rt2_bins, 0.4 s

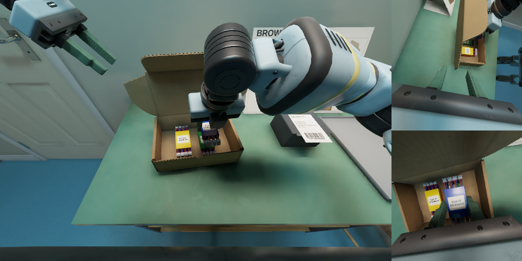R 485 -38 106, 29 4 -95, 14 -99 0, 47. L 551 214 250, 0 -59 -81, -100 -2 1, 46. Base. Head 0 50. Camera 226 0 387, 65 0 -76, 0 -100 0

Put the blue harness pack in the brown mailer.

0 132 129 110 128 128 128 165 128 128 128 128 128 128 149 128 128 128 128 128
